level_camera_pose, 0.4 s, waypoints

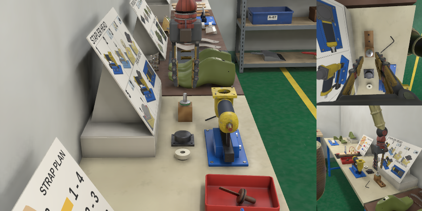R 68 421 1204, -1 100 0, 100 1 -4, 40. Base. Camera 1355, -1 39 92, 100 3 0
R517605551499600500600501496040 B500500500

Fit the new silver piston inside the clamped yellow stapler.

R517616552499600501600501495024
